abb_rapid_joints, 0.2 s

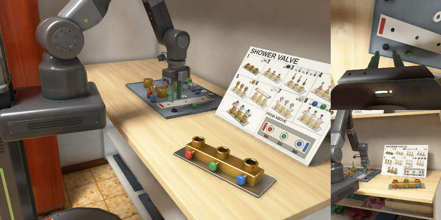R joints -15 49 106 0 25 78, 465 39 870, 0 0 -100, 89 45 0, 37. Torso joints 539. Base. Camera 53 -951 1258, 33 86 -38, 94 -34 2
MoveAbsJ [-14.6,48.9,105.6,0.1,25.5,77.9], vmax, fine, tool0;
g_MoveTo 37.2;
Set_torso [539.3];
Set_base [0.0,0.0,0.0];

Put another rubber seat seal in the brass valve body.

MoveAbsJ [-14.7,51.5,105.3,0.1,23.2,78.0], vmax, fine, tool0;
Set_base [0.1,0.1,0.0];
